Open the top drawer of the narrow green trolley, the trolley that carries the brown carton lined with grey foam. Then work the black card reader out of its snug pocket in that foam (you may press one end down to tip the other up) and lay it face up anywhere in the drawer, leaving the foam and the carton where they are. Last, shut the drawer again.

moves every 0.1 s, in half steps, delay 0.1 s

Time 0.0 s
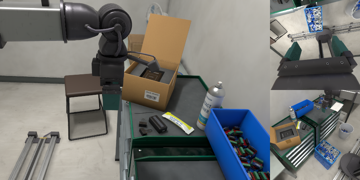C532 R492575361500600500507500400094e469526354

hold
R500500504500498498500
R499500510500494496500
R498500520499488492500
R496500531501480488490
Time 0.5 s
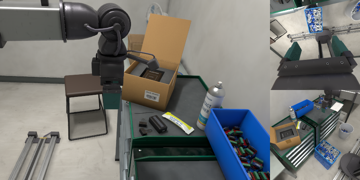C532 R492575363503600500511500401094e467526356

R497498541500474484500
R496496547498470480500
R494496553497466478500
R495494555497466478491
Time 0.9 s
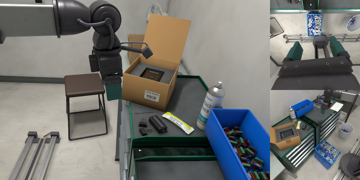C532 R491574372515599501531496405084e461526362

R495492555495466478500
R494490553493466477500
R494490553493466477500
R495488555491466477490
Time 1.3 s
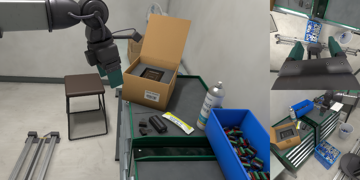C532 R490572384532595503553484417071e453526371

R497488555489468477500
R497486555489468477500
R495484555489470477500
R494482553487470477491
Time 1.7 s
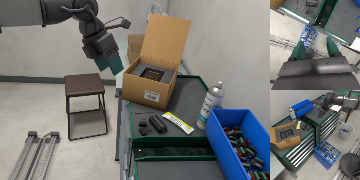C532 R489570394544590503565470430065e447526379

R494480553485470478500
R494480553483470478500
R495478555483470476500
R495478555483472476490
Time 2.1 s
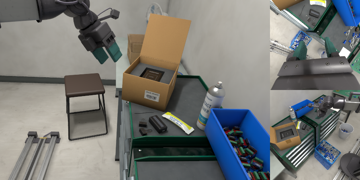C532 R488566405557582504572453449056e440526387

R495478555481472476500
R495476555479474476493
R494474553479474476500
R494474553479476476500
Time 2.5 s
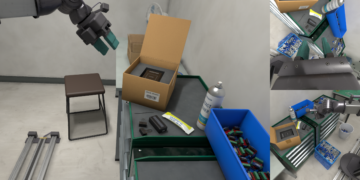C532 R487560417570571506569433473040e435526396

R494472553477476477500
R495472555475478475500
R494472551477478477500
R494474547479482480500
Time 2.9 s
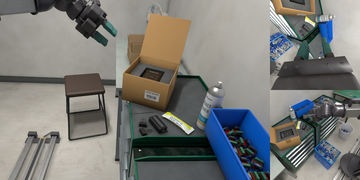C532 R485555428580559506560420495040e430526405

R496478535484486484500
R497484525489492489500
R499492510493496493500
hold
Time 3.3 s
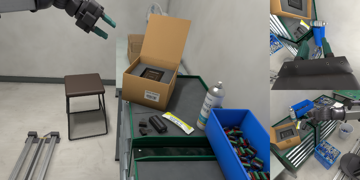C532 R485552432583555506555416504040e428526409

R500500500
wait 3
R500506502
R500512502
R500520500e500520498
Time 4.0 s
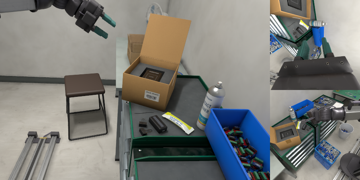C532 R485553432584554506554416505040e428527410

R500526500e500526498
R500534500e500534498
R500542500e500540500
R500550500e500546498
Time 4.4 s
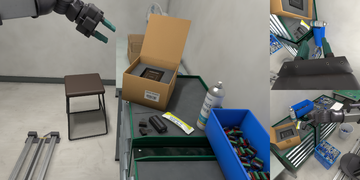C532 R485560432584554507554416505040e428533410

R500556500e502548500
R500562500e504548500
R500560500e502548500
R500556500e502548500
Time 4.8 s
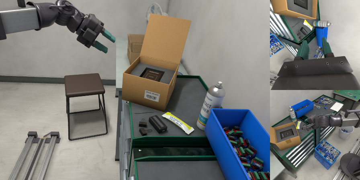C532 R485569432583556506556417505040e428543410

R500556500e500548498
R500556500e500548498
R500558500e502548498
R500556500e500548498
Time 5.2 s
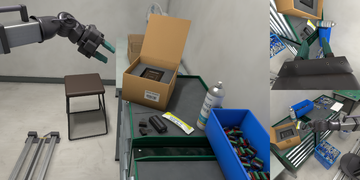C532 R485581432583556506556417505040e429553410

R500556500e500548498
R500556500e500548498
R498558500e500548498
R498554500e500548498
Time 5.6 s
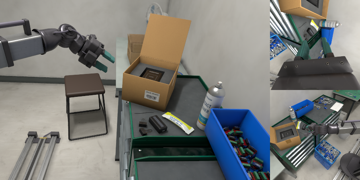C532 R485589432583556506556417505040e428563410

R500554500e500548498
R500556500e502548498
R500556500e502548500
R500556500e502548498
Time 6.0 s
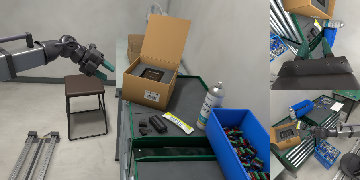C532 R485599432583556506556417505040e428573410

R500556500e502548500
R500556500e502548500
R500556500e500548498
R500554500e500548498
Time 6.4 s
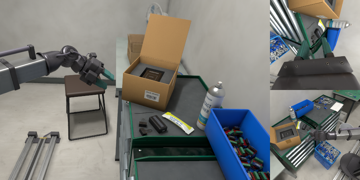C532 R485609432583556506556417505040e428583410

R500556500e502548500
R500554500e500548498
R500556500e500548500
R500554500e500548500
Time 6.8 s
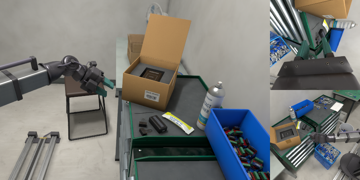C532 R485619432583556506556417505040e428593410

R500556500e500548500
R500556500e500548500
R500556500e502548500
R500554500e500548498
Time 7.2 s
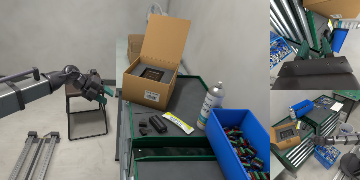C532 R485631432583556506556417505040e428603410

R500552500e500548498
R500548500e498548498
R500540500e498544498
R500530500e498532498
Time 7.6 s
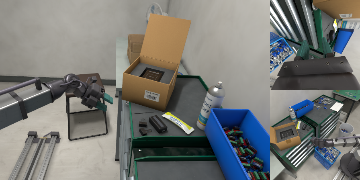C532 R485639432583555506555416505040e428613410

R500520500e500520498
R500510500
hold
hold
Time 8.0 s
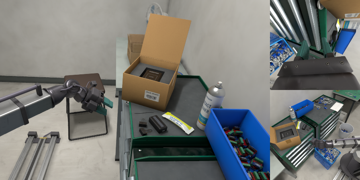C532 R485642432584554507554416505040e428616409

R500504500
R500514500e500514500
R500530500e500528500
R500546500e500542500
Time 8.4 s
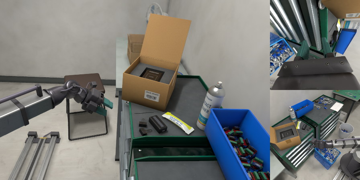C532 R485645432584554507554416505040e428618409

R500558500e502548500
R500562500e504550500
R500558500e502548500
R500556500e500548500
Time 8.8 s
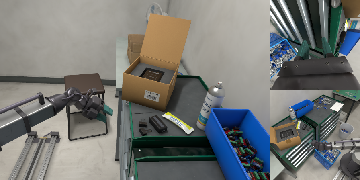C532 R485656432583556506556417505040e428628410

R500556500e500548500
R500552500e500548500
R500540500e496544498
hold
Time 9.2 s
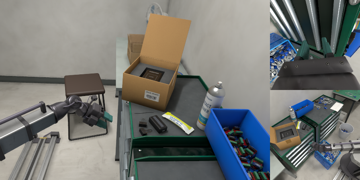C532 R485665432583555506555416505040e428638410

hold
hold
hold
hold
R504494502502500496500
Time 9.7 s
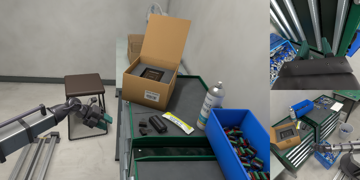C532 R485666432584554507554416505040e428639410

R512486501501500490500
R524472501502500480500
R534460502503498473500
R543456503503498471500
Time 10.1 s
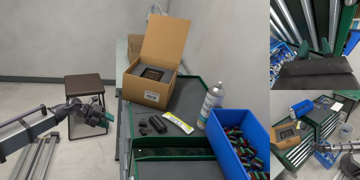C532 R490660432590542508542409503040e429639410

R549458502501500474500
R555470501502502480500
R555482503
R549492502
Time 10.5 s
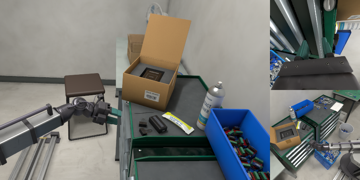C532 R499655433594532508532405502040e436639411

R536496502500500498500
R522498501
R512500503
R506500501
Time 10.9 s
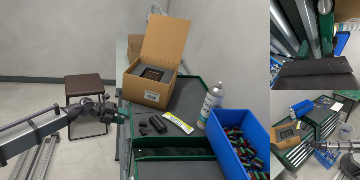C532 R505655433595531508531405502040e441639412

hold
R500500500500500500460
hold
hold
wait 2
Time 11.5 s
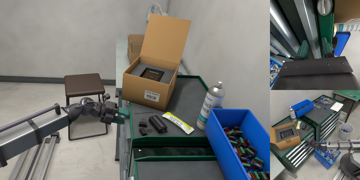C532 R505655434595531508531405502034e442639412

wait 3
R502494500
hold
hold
R500494500
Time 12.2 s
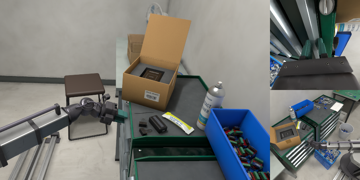C532 R505655434594532507532405502021e441639412

R496494498
R486496498
R471498497
R449498494500498500500
R425500493
R407502493
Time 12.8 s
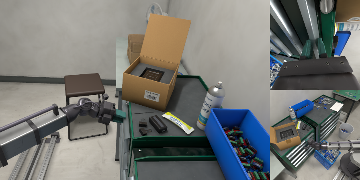C532 R497655433594533508532405502019e434639410

R400502492498500500500
R396502492
R394502493
R394502493
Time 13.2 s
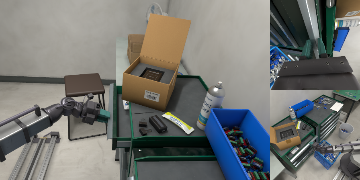C532 R479655431594532507532405502019e416640407

R394502491
R394502493
R394502491
R396502492
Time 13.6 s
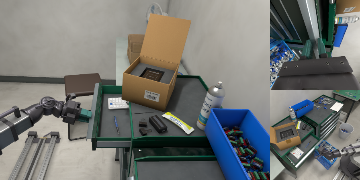C532 R455655429595532507532405502019e398640404

R402502492
R417502494
R433502494500498504500
R455502495
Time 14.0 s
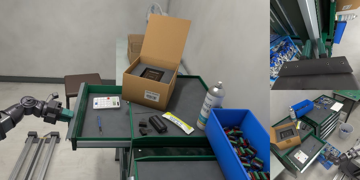C532 R438655428594532507532405502019e383639401

R471502497
R486502498
hold
hold
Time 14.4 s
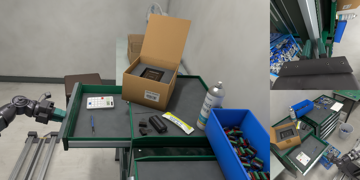C532 R434655428594533508533406502019e380639400

hold
R500500500500500500500
hold
hold
hold
R500500500500500500521
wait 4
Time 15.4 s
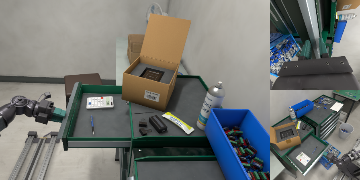C532 R434655428594533508533406502033e380639400

hold
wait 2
R498500498
R490500497
R477504497498500502500
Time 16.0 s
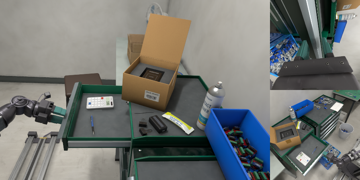C532 R433655427594533508533406502040e380639400

R464514498499500508500
R457526497498500516500
R457542497499500526500
R465548496498500531500
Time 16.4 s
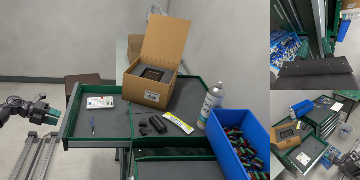C532 R425660427590542507542409503040e375639399

R474540499497500527500
R484526500498500518500
R492514501
R498506500500500504500
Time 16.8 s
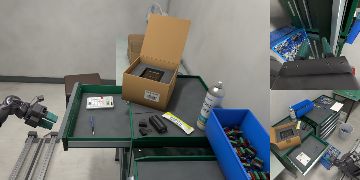C532 R421666427584554507554416505040e374639399

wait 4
R500498500
R500494500
R500488500e500486500
R500478500e500478500
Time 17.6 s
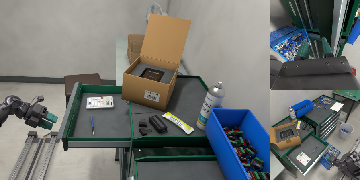C532 R421665427584554507554416504040e375638399

R500470500e500470500
R500462500e500462500
R500456498e500458498
R500448500e498454498
